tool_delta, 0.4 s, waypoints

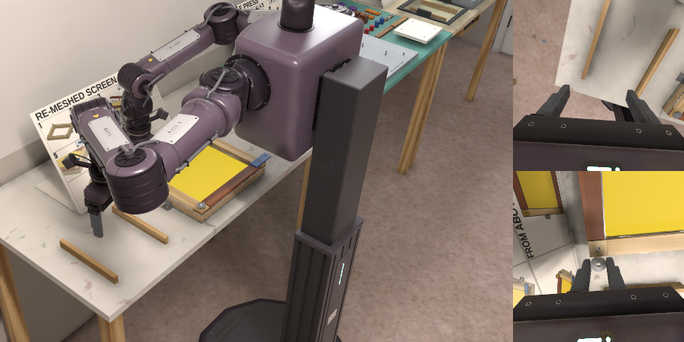R -256 1049 1354, 0 100 0, 81 0 -59, 24. L -277 965 1048, 0 100 0, 36 0 93, 90. Base. Camera 1131, 4 61 79, 100 -7 0

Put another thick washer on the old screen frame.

R517500509500500500476
